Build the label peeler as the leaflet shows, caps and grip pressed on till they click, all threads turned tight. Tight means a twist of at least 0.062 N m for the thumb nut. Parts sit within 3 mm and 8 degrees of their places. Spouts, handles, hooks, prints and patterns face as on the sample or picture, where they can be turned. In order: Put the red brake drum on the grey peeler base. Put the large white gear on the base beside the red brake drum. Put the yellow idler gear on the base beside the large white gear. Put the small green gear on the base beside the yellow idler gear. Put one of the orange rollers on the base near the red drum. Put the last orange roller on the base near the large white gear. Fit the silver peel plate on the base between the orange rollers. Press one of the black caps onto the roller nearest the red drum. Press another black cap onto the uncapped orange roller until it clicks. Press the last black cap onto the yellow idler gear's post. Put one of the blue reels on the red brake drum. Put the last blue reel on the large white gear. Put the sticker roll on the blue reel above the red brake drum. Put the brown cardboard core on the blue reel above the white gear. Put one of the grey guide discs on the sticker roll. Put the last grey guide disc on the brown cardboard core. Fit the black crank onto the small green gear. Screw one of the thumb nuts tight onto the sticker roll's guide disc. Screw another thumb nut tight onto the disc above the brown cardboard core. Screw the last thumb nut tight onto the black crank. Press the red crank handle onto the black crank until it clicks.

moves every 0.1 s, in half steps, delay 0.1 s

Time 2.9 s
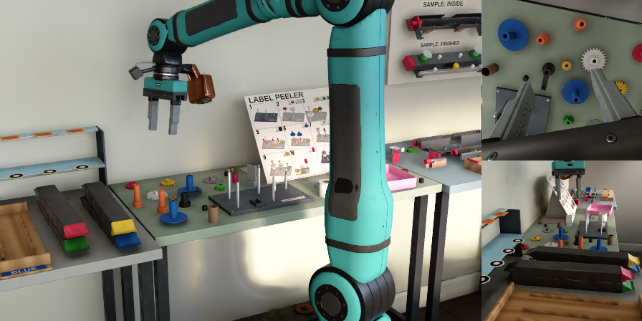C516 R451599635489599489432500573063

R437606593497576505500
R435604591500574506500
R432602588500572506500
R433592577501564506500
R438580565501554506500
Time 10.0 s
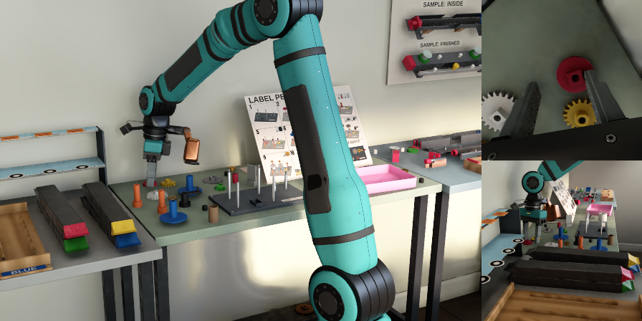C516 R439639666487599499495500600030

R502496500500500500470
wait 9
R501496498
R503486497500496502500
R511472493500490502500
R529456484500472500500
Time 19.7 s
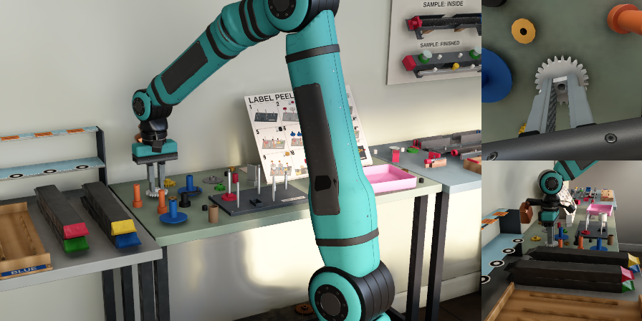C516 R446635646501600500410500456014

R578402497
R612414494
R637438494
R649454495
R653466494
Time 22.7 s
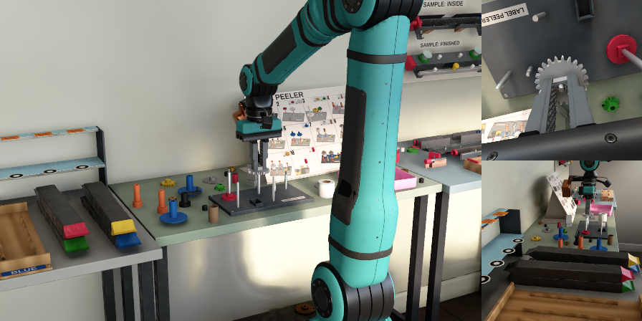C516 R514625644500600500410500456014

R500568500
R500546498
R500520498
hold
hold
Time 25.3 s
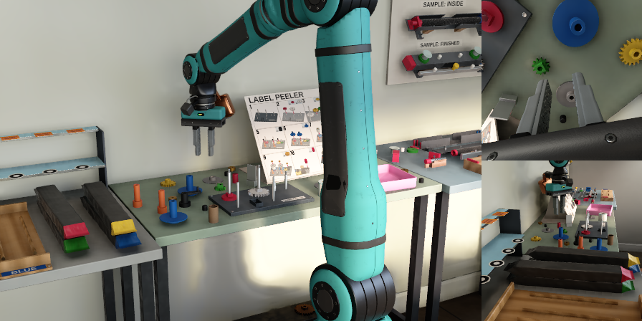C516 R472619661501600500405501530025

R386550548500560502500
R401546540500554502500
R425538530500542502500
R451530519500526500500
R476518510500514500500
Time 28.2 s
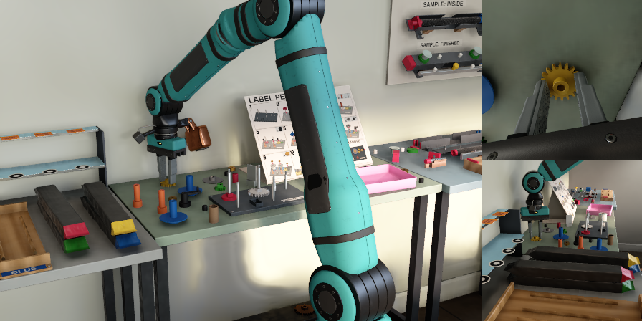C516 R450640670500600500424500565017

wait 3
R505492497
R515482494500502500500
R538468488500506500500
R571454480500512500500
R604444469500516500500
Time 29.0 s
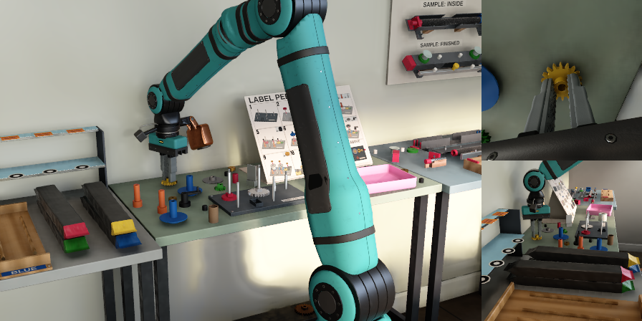C516 R454637669500600500425500567015

R625440464502518500500
R635440461501520498500
R638440460500522498500
R640440460500522498500
R640440460500522498500
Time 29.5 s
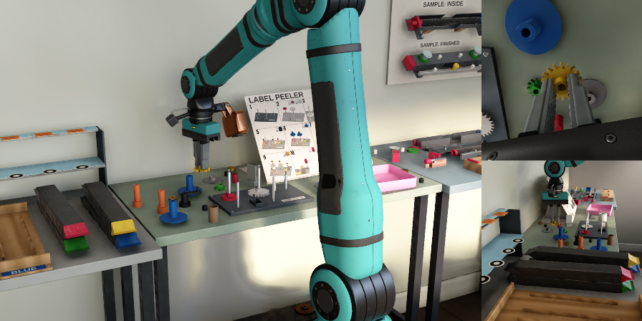C516 R481625661500600500436500577015

R640442460500520498500
R642444459500522498500
R640464460500522498500
R637496461500522498500
R613538467500516498500
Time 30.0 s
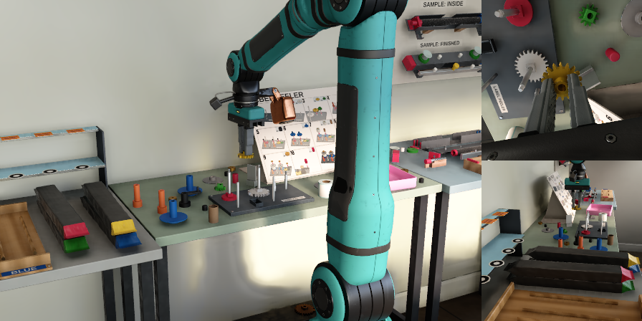C516 R508614654500600500449500586015

R576572476500510498500
R538580488500506498500
R515568496
R504540499
R501516498
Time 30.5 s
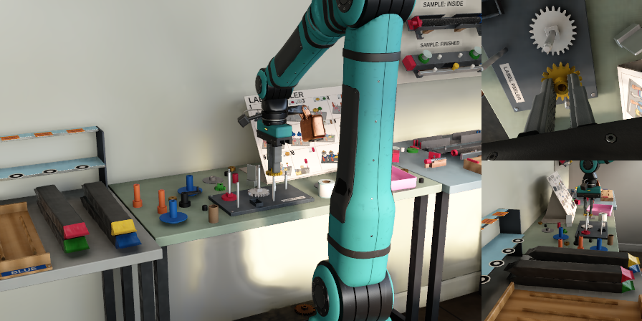C516 R524628649500600499456501590015

hold
hold
R500504500
R500512500
R502520500
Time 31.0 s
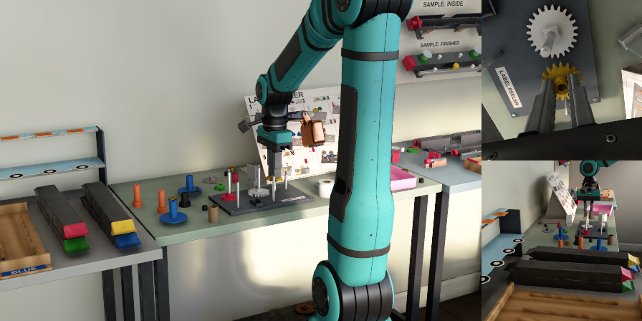C516 R524630649500600500456501590015

R501522498
R501524498
R500524498
R500522498
R500518498
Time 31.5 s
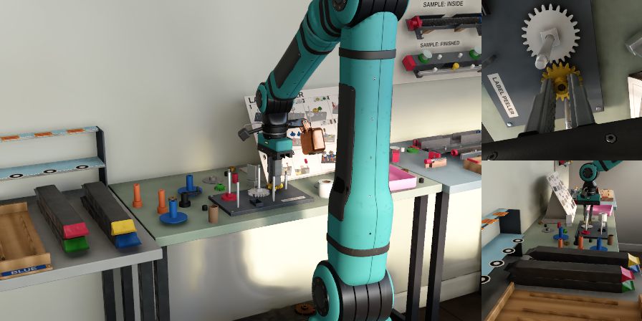C516 R525635649501600499456501590015

hold
R500504500
hold
hold
R500498498502500501511
hold
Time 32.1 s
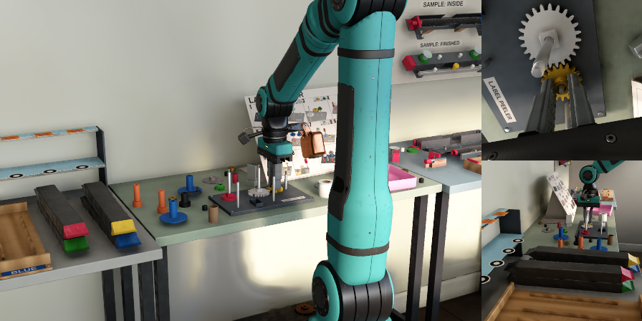C516 R525637649501600499456501590017

hold
R501498498500500500500
R502492500
R502480500
R500454500
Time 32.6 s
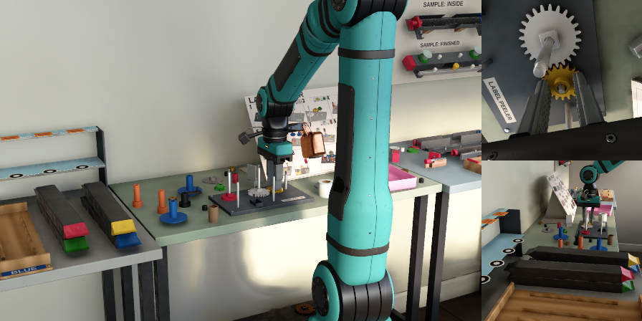C516 R525637649500600500456500590026

R498424499
R480402503500504500500
R457396511500510500500
R425422521500516500500
R398470528500522500500
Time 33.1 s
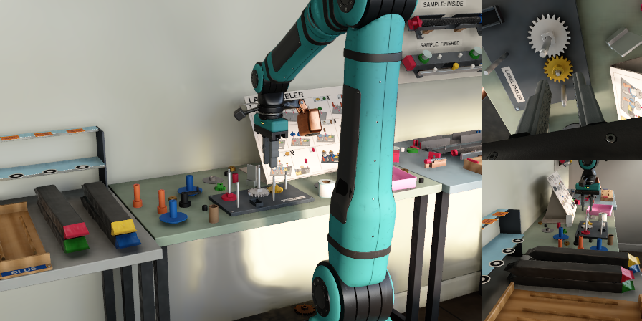C516 R518618651500600500461500592026

R382518530498524500500
R378548533498526500500
R388558529500524502500
R403556525500520502500
R428548516500516502500
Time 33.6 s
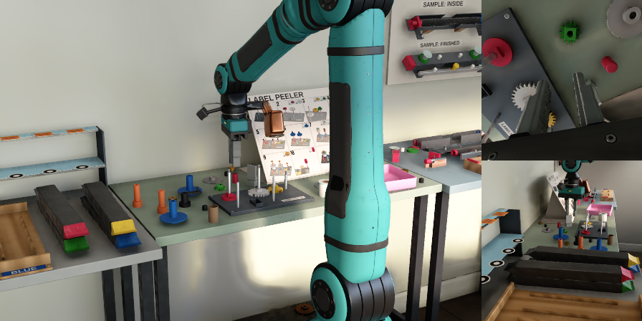C516 R494626658501600500478500597026

R454536512
R477522506500506502500
R492510502
hold
hold
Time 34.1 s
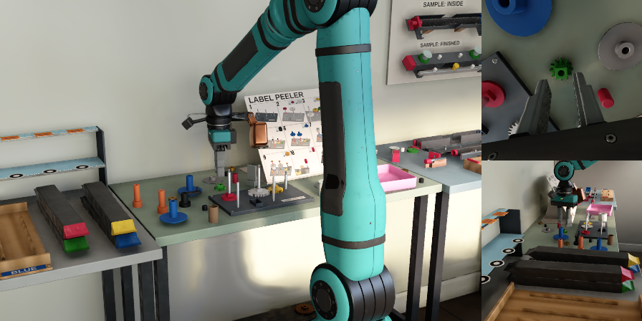C516 R487631660500600500483500598026

hold
R501498498500500500505
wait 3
R500498500
R500506500
R502516500
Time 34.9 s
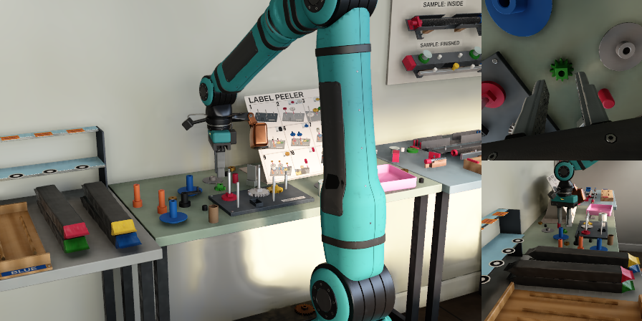C516 R487631659500600500483500598031

R501530498
R501538498
R501536498
R501528498
R502514500
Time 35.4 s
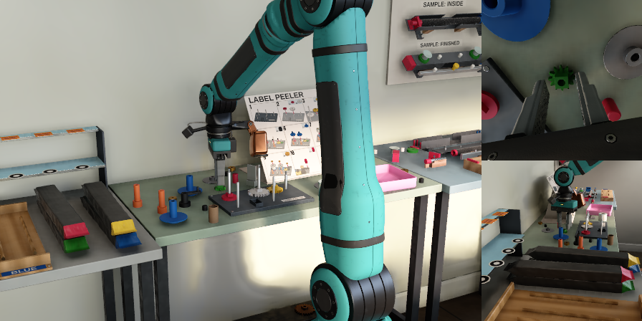C516 R487638659500600500483500598031

hold
hold
hold
R502496500500498500469
hold
hold
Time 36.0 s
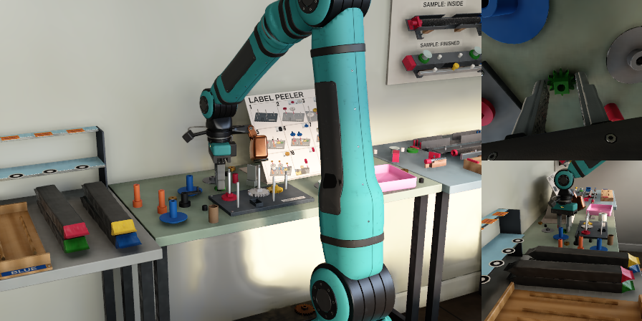C516 R487640660500600500482500598015

R501498498
hold
hold
R506492499
R512484497
R535470493500494500500
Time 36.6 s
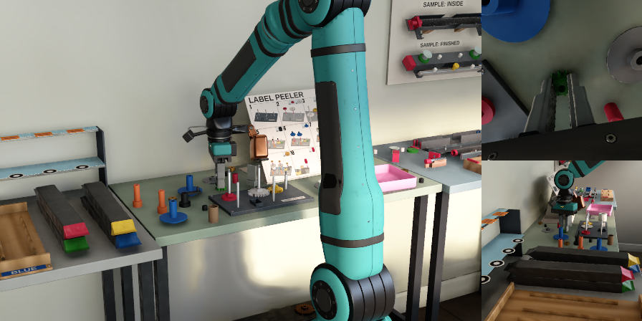C516 R488639659500600500482500598014

R565456489500488500500
R597446485500484500500
R619440482500480500500
R631440479502478500500
R635440480502476500500
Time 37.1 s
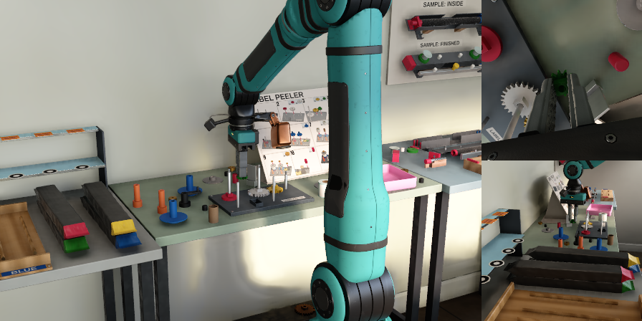C516 R508628657499600500470500595014

R629448479501478498500
R615462481500480498500
R589480485500484498500
R558500491500490498500
R530510496
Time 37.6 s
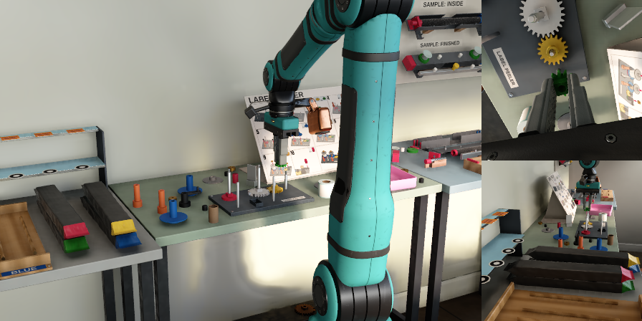C516 R531621653499600500457500590014

hold
hold
hold
R499506496
R499514496
R499520496
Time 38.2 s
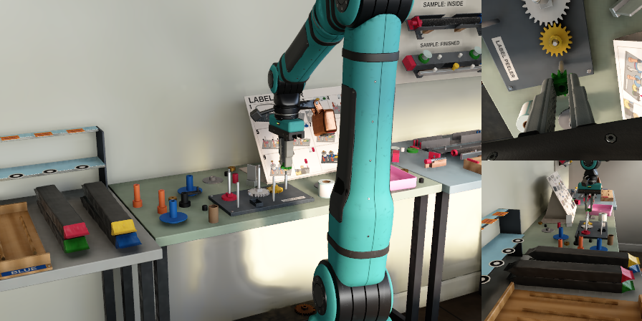C516 R532623653500600500456500590014

R500524498
R500532498
R500540498
R500546500
R500544498
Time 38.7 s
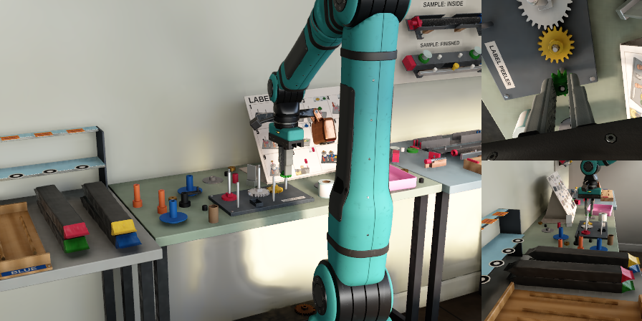C516 R532631653500600500456500590014

R501536498
R501526498
hold
hold
hold
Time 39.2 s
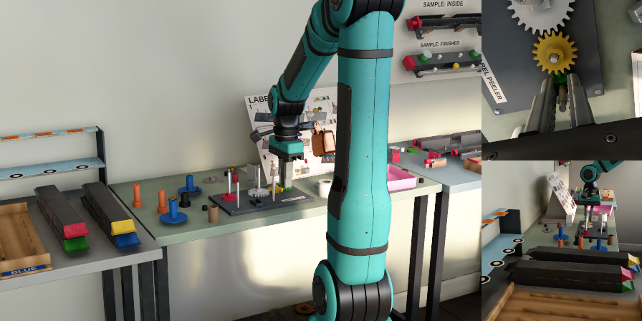C516 R532637653500600500456500590014

R500498498
hold
R500498498500500500510
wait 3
R502496500
R502484500
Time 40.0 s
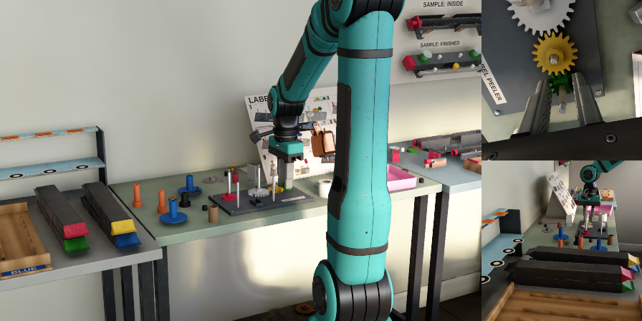C516 R532637653500600500456500590024

R500466498
R493436496500498500500
R483410490500496500500
R455400477500490500500
R425406464500484500500
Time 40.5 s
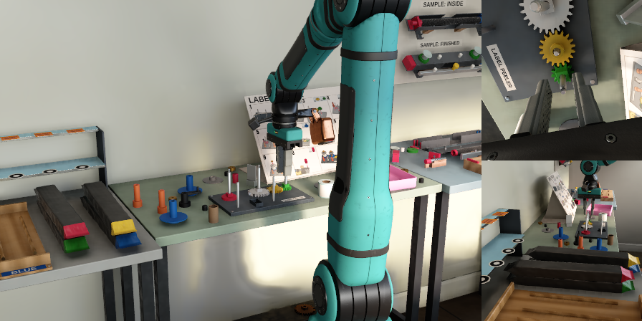C516 R529624651500600500454500589024

R392434449500476500500
R376462443500474500500
R366486437500472502500
R364496436499472502500
R363500434499470502500
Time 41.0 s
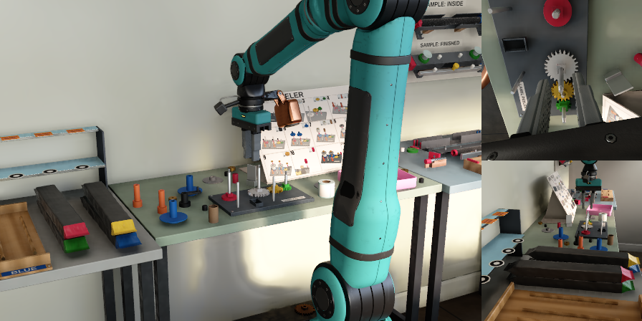C516 R503615639501600501438500579024

R364500436499470502500
R364500436500470502500
R364500436499472502500
R363504434498472500500
R366506437498472500500
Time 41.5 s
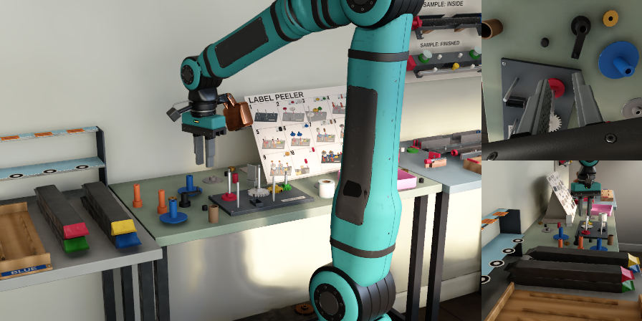C516 R476615627501600501424500565024

R380512442499474502500
R399518452499478502500
R431524466499486502500
R462526481
R486518493
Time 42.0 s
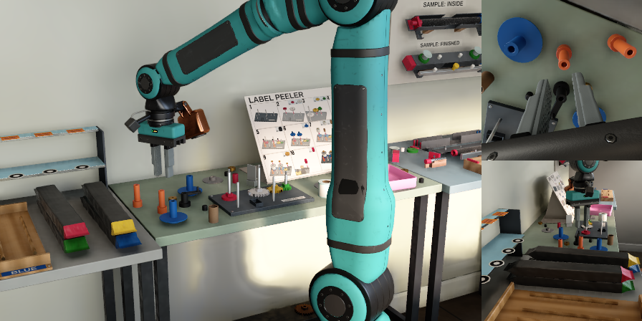C516 R453619616501600500414501551024

hold
hold
R501498498
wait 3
R502510500500498500504
R502526500
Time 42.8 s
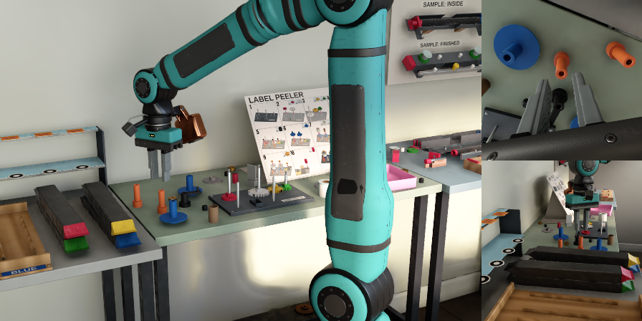C516 R453620616500600500414500551024

R502546500
R502556500
R502550500
R503538497
hold
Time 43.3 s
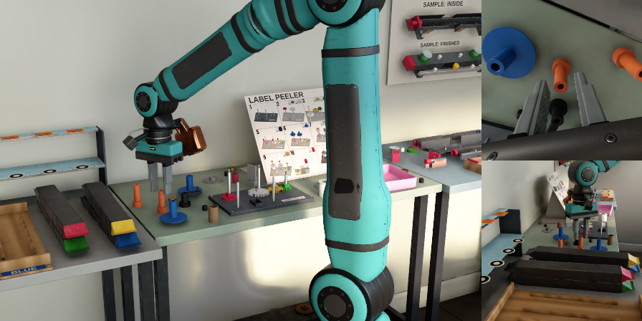C516 R453631616501600500414501550028

R501506498
hold
hold
R502496500500500502472
hold
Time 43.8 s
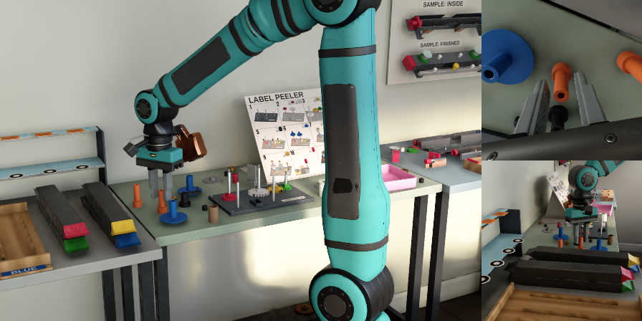C516 R453633616501600500414501551028

hold
hold
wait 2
R506492499
R514482498
R539466500
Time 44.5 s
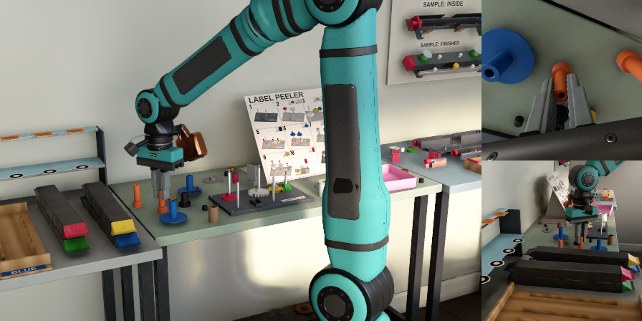C516 R453632616500600500414500550013

R571450502502498500500
R604438504502494500500
R625432503
R635430504500492498500
R638430506500494498500
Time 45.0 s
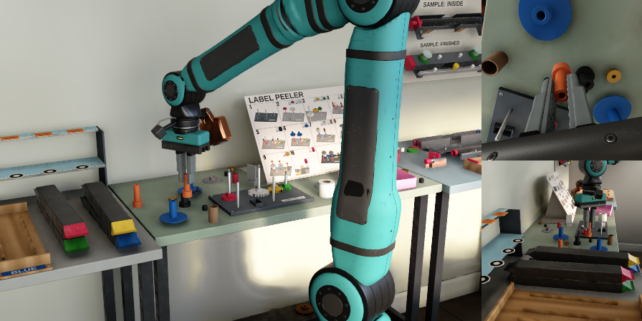C516 R472621617499600500412499548013

R633438505500492498500
R623450504
R598470502501494498500
R565494502
R532508502
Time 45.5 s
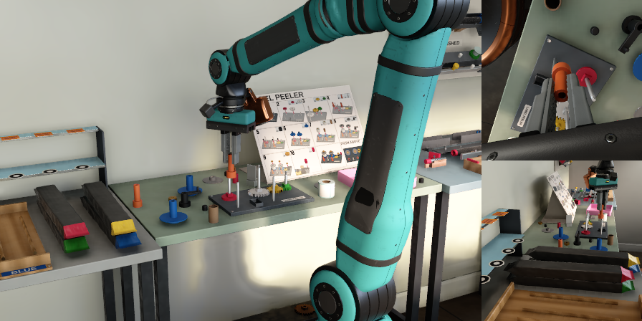C516 R499610618500600500410500544013

hold
R504502499500500500500
hold
R501498498
hold
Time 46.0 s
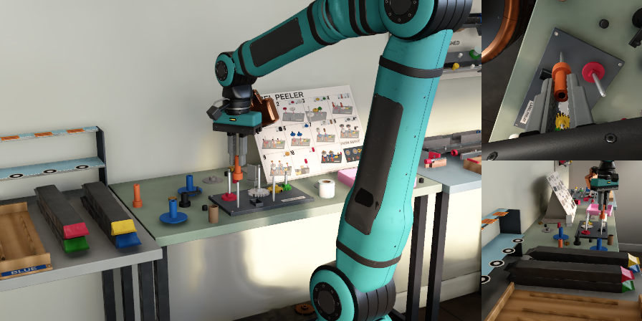C516 R500611618500600500410500543013

R500502498
R500504498
R502508500
R502510500
R502512500
R500512498
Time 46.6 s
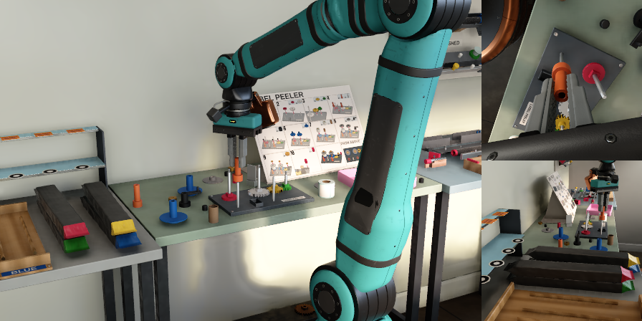C516 R500613618500600500410500543013

R500510498
hold
hold
hold
R501512498
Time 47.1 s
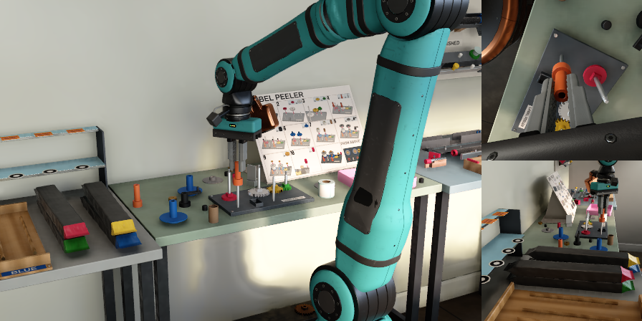C516 R500615618500600500410500543013

R501532498
R502558500
R502574500
R500566500
R501548498
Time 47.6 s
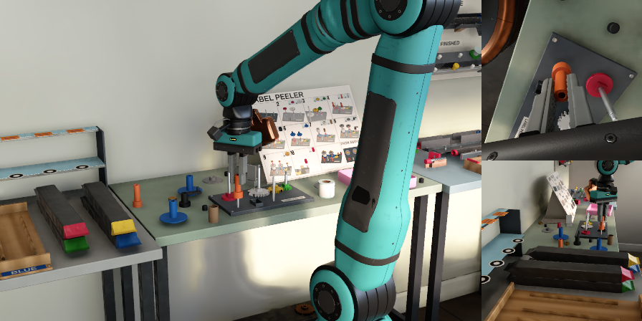C516 R500627618500600500410500543013

R501522498
R501508498
hold
hold
R500498500500500500515
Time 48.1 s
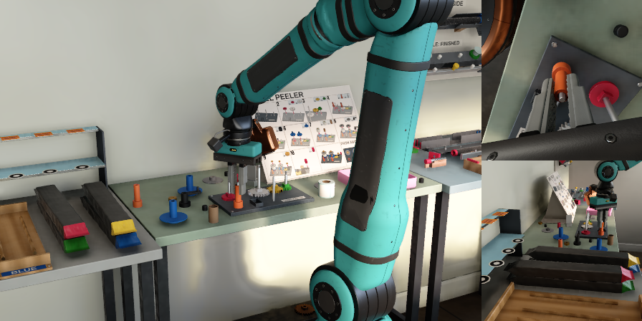C516 R500630618500600500410500543013

hold
hold
R501498498
R501496498
R501484498
R500466498
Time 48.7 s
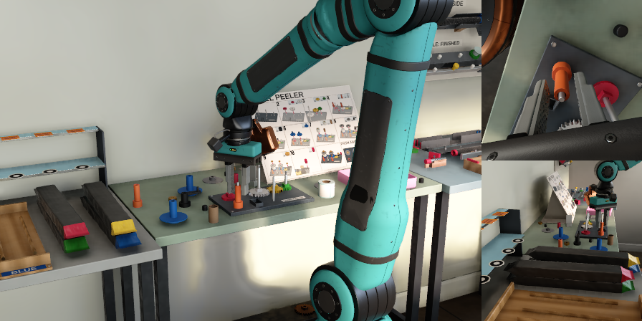C516 R500630618500600500410500543028

R492432500
R476408502
R438404508
R400424513
R371460519
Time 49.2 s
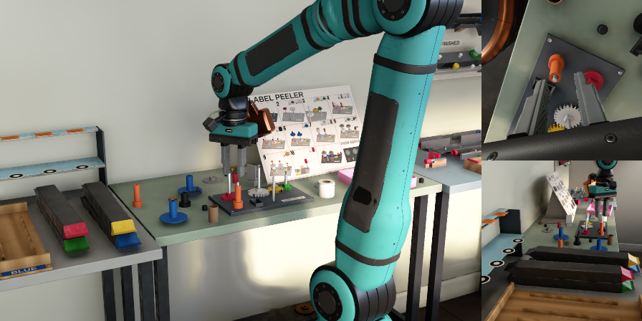C516 R494614619500600501410500543028

R357492520
R352514519
R350522518
R350524518
R354526519
